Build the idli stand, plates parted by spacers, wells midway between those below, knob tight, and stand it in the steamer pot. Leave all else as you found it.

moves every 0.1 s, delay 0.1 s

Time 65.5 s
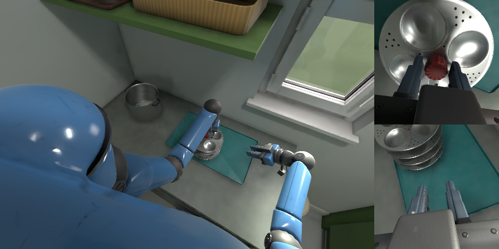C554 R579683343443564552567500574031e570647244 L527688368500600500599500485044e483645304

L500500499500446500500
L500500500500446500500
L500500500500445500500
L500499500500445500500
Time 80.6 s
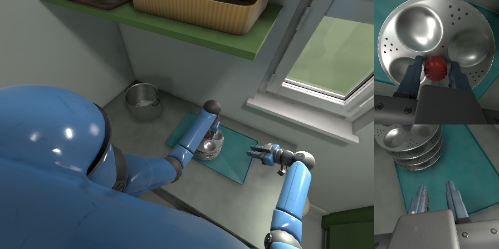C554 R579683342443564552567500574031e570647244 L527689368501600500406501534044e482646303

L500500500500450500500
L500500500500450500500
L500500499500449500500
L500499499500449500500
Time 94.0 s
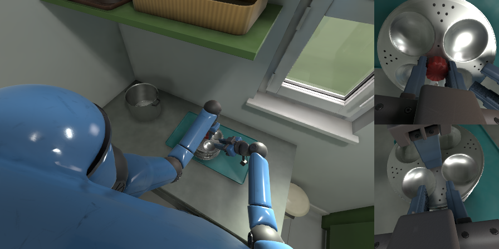C554 R540689356443564552567500574031e558648248 L527690368500600500573500432033e483646303

R500504499 L499500500500554500500
L499500500500555500500
L499500500500555500500
L499500500500555500500
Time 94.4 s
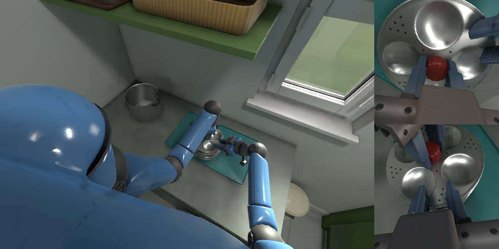C554 R540689357443563552567500574031e559648248 L527690368500600500499500400033e483646304

L499500500500555500500
L499500500500555500500
L499500500500555500500
L499500500500555500500
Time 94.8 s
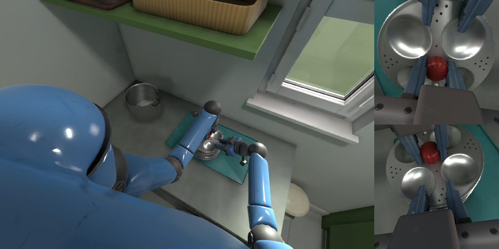C554 R540689357443563552567500574031e559648248 L527690368500600500419500441033e482646303

L499500500500556500500
L499500500500556500500
L499500500500552500500
L499500500499532500500
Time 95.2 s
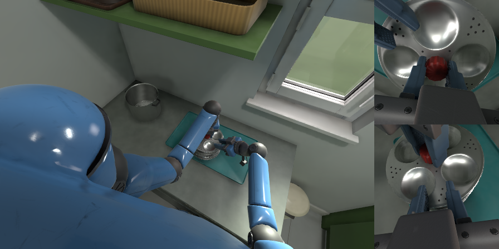C554 R540689357443563552567500574031e559648248 L527690368500600500401500510034e482646303

hold
L499500500500503500500
R499504499
hold
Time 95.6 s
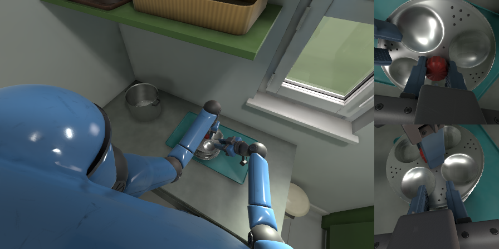C554 R540689357443563552567500574031e559648248 L527690368500600500407500537033e482646304

L499500500500500500510
L499500500500500500509
hold
hold
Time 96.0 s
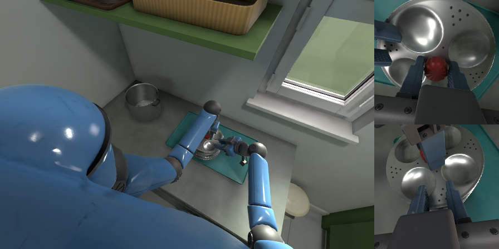C554 R540689357443564552567500574030e559648248 L527690368500600500407500538043e482646303

L501500501500496500500
L501500501500478500500
L500500500500459500500
L500500500500451500500
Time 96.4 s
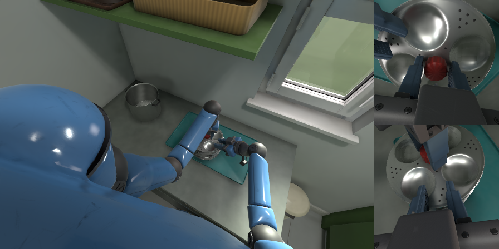C554 R540689357443564552567500574031e559648248 L527690368500600500401500515042e483646303

L500500500500453500500
L500500501500471500500
L500500501500490500500
hold
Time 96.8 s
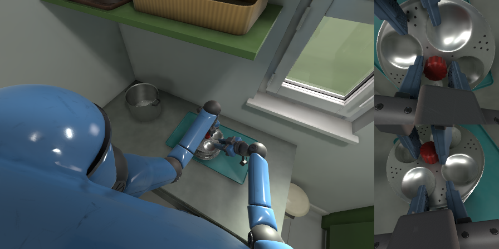C554 R541689357443564552567500574030e559648248 L527690368500600500408500462042e483646303

L501500500500500500460
L500500500500500500460
L500500500500500500460
hold
L500500500500501500490
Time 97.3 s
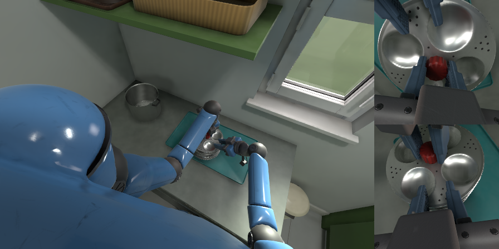C554 R540689357443564552567500574031e559648248 L527690368500600500408500461033e482646303

L500500500500501500490
L500500500500500500490
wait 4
L500500500500522500500
L500500500500544500500
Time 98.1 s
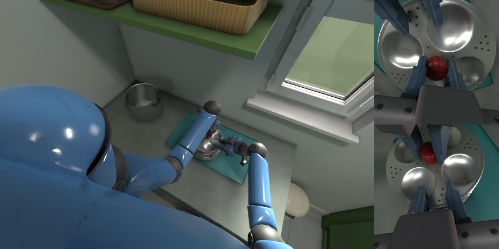C554 R540689357443564552567500574031e559648248 L527690368500600501406500466033e482646303

L500500500500551500500
L500500500500548500500
L500500500500530500500
hold
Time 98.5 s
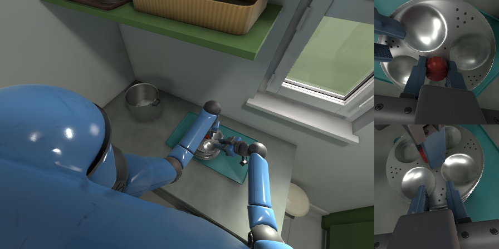C554 R540689357443564552567500574031e559648248 L527690368500600500406500533034e483646303

L500500501
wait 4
L500501502
hold
L500501502500501500500
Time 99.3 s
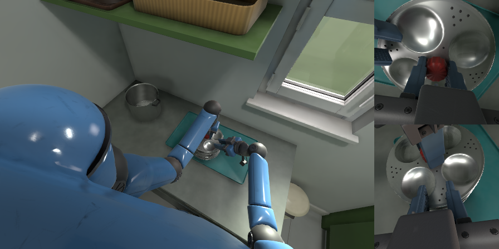C554 R541689357443564552567500574030e559648248 L527690368500600500407500537033e483646304

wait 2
L500500502
R500503499e500505500 Le501504502
Re500511499 Le501509503
Re500514500 Le502512503
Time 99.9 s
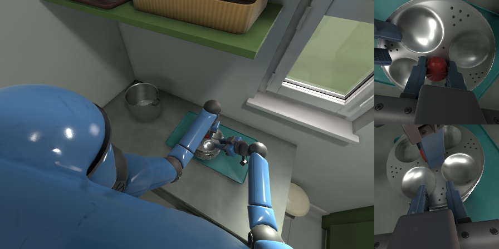C554 R541688357443564552567500574030e559647248 L527688368500600500407500537033e483645304

R499504500e500512500 Le501511503
Re500509500 L500501502
hold
hold
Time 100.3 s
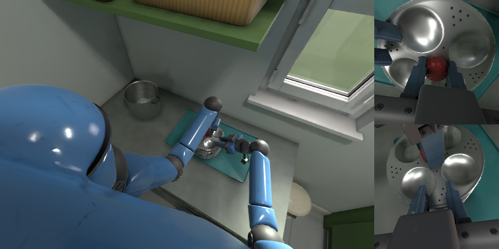C554 R540683357443564552567500574030e559648248 L527684368500600500407500537033e483645305

L500501502500501500515
hold
hold
hold
hold
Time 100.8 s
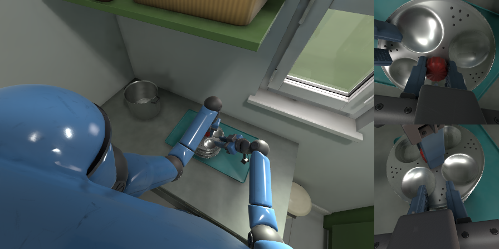C554 R540683357443564552567500574030e559648248 L527684368500600500407500538035e483645305

R500504499
hold
R500500499 L500500500504498499500
R500495499 L501500501511494497500
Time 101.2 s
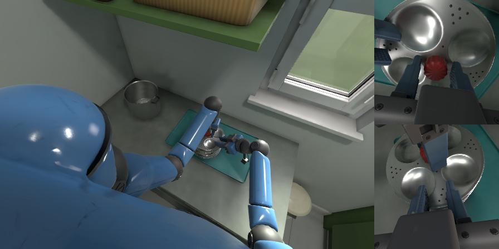C554 R540683357443564552567500574031e559648248 L527684368500600501407500538048e483645305

R504491496 L501500501514492496500
R510491490 L500499500515492496500
R515495485 L499499500516492496500
R517499484 L500499500516492496500
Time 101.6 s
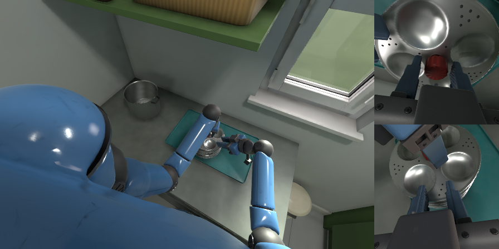C554 R544680354443564552567500574031e559648246 L527684369504597522404498526048e479649296

R515501486 L500499501515492496500
R511501490 L500500501515492495500
R507501494 L500500501511494496500
hold
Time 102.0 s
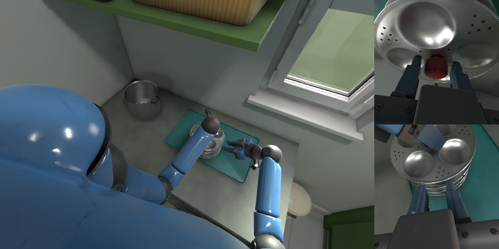C554 R550681348443564552567500574031e560650241 L527684369507589546401501513048e472652285

L499499500501500500500
L500500500501500500460
L500500500500500500460
L500500500500500500460
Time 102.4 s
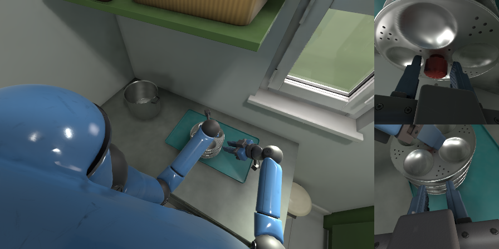C554 R550681348443564552567500574031e560650241 L527684369507588547401501513048e472653284

hold
L500500500500500500463
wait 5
L499500499
hold
hold
L498498500
L491489505500496501500
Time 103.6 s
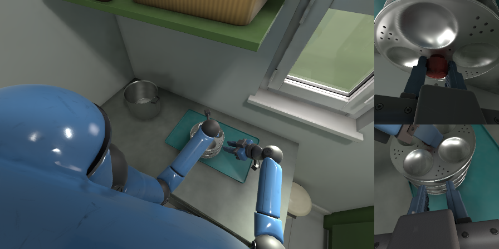C554 R550681348443564552567500574031e560650241 L527684369507588547401501513033e472653284

L483478511500493501500
L477468519501492499500
L472464522501491499500
L469465524501491500500
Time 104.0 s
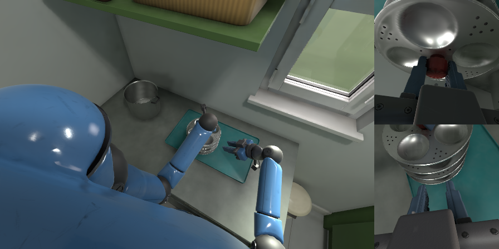C554 R550681348443564552567500574031e560650241 L521676373503589546400500505033e473652287

L467468524501492500500
L467470525501493500500
L466471525501493500500
L466472525501492500500
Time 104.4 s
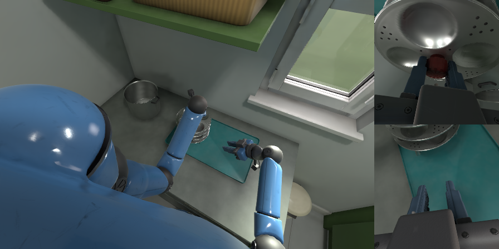C554 R550681348443564552567500574031e560650241 L506663384497589546400500492033e474650296

L465473525501492500500
R500499499 L465473525501493500500
L465475524501493500500
L465476525501492500500
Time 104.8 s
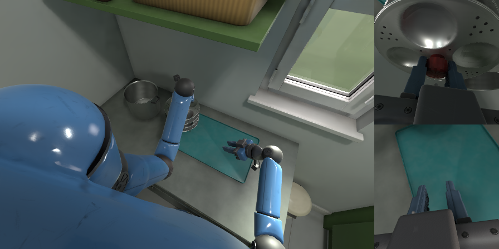C554 R550681348443564552567500574031e560650241 L488651398491589545402500480033e473645310

L464476525501492500500
L463477525501492500500
L463479525500492500500
L462481525500492500500
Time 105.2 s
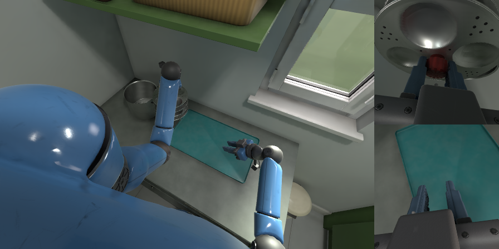C554 R550681348443564552567500574031e560650241 L474643408486588544405500469033e470640319

L462483526501492500500
L462486527501491501500
L461488527501491501500
L461492527501492500500
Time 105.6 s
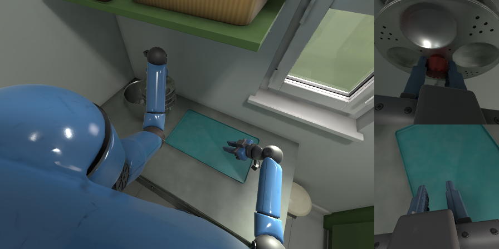C554 R550681348443564552567500574031e560650241 L457638420480589542410500457033e465632331

L462495527501492500500
L461497527501492500500
L462499528500492500500
L464501527500493500500
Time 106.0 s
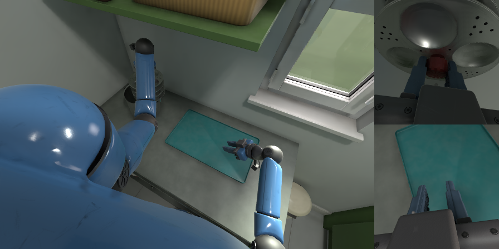C554 R550681348443564552567500574031e560650241 L439637433475588539416500446033e457623340

L468502524501494500500
L476501518501495500500
L485499511501497501500
L493497505
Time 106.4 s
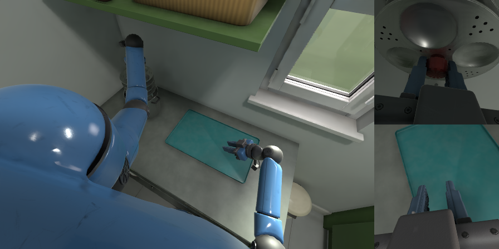C554 R550681348443564552567500574031e560650240 L425639444472589536422500438033e451612347

hold
hold
hold
hold
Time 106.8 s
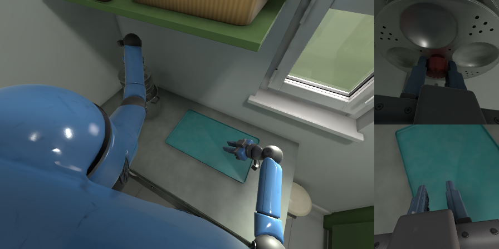C554 R550681348443564552567500574031e560650241 L422639446471588537422500437033e450610348

hold
L502495498
L502495497
hold
hold
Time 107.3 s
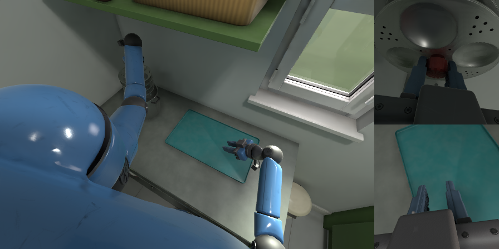C554 R550681348443564552567500574031e560650241 L423639446471588537422500437033e450611348

hold
L501508498
L501521498
L501530498
L501530499
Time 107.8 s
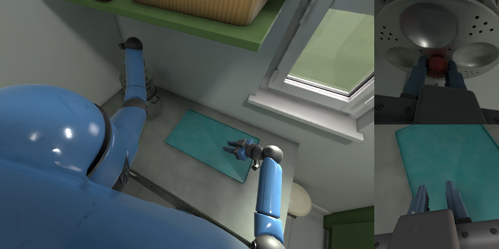C554 R550681348443564552567500574031e560650241 L423647446470588537422500437033e451614346

L501531498
L501531498
L501531498
L501531498
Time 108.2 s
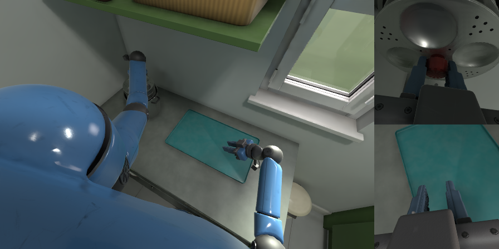C554 R550681348443564552567500574031e560650241 L423660446470588537422500437033e451616345

L500530498
L500529498
L500523498
L501516499
